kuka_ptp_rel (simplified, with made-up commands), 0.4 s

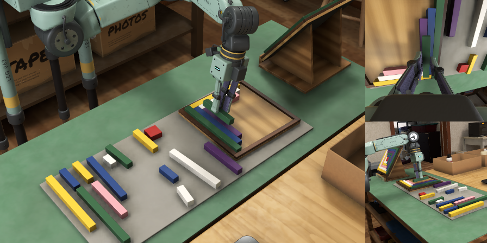R joints -81 102 81 97 -114 -94 -17, 662 213 877, -1 -21 -98, -4 -98 21, 17. Torso joints 570. Base. Camera 1419 -580 1769, -57 50 -66, 66 75 0

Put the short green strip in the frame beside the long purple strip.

PTP_REL {A1 1.90, A2 -1.80, A3 0.27, A4 -6.79, A5 -0.13, A6 -1.70, A7 5.11}
GRIP(11.4)
